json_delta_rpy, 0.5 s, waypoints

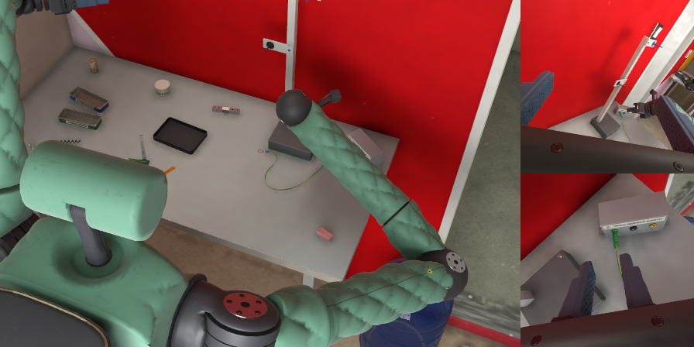R 806 -170 127, 56 -28 -78, -50 -86 -5, 28. L 710 393 468, 64 -77 -7, -74 -64 20, 110. Camera -444 -506 1423, 61 26 -75, 39 -92 0

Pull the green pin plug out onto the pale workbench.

{"right": {"position": {"x": 4.8, "y": -4.6, "z": -27.8}, "rotation": {"roll": -1.5, "pitch": 3.1, "yaw": -5.3}}, "left": {"position": {"x": -0.5, "y": -0.1, "z": 0.3}, "rotation": {"roll": 0.0, "pitch": -0.1, "yaw": 0.0}}}
